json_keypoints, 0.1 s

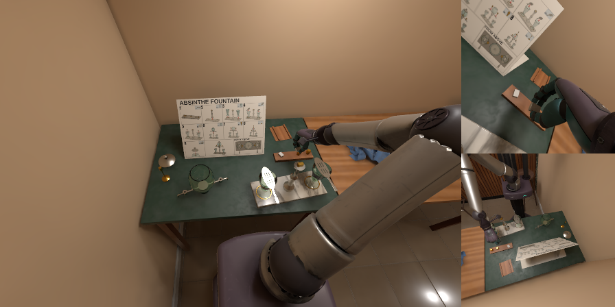R 534 -213 125, 0 -1 -100, 98 19 0, 14, tips 15 30 125, 24 59 126, 6 60 125, -10 41 59, -22 40 54. Base. Camera 16 146 795, 61 -5 -79, -8 -100 0
{"arm": {"points": [533.7, -212.6, 245.4, 517.2, -216.7, 125.4, 551.0, -210.1, 125.5], "thumb": [15.0, 30.5, 124.9], "index": [24.1, 59.4, 125.5], "middle": [6.2, 60.3, 125.1], "ring": [-9.8, 40.9, 59.2], "little": [-21.7, 40.5, 54.0]}, "base": [0.0, 0.0, 0.000]}

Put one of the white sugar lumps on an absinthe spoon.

{"arm": {"points": [518.7, -220.0, 268.6, 509.6, -223.3, 148.5, 528.4, -215.7, 148.6], "thumb": [16.0, 37.6, 122.7], "index": [23.5, 56.0, 124.5], "middle": [6.0, 56.9, 123.9], "ring": [-9.9, 40.6, 59.6], "little": [-21.2, 39.7, 54.7]}, "base": [0.2, 0.1, 0.000]}
